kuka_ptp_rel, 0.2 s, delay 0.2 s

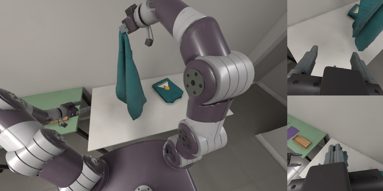R joints -4 2 8 74 40 46 -55, 554 -47 1679, 71 52 -48, 64 -76 12, 4. L joints 39 36 12 109 80 55 -152, 482 295 1257, 58 -57 -58, -70 -71 0, 80. Torso joints 993. Base. Camera 16 -16 1862, 60 -14 -79, -23 -97 0

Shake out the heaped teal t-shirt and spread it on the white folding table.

R: PTP_REL {A1 0.38, A2 -0.47, A3 0.28, A4 0.37, A5 0.97, A6 0.42, A7 -1.82}
R: GRIP(3.0)
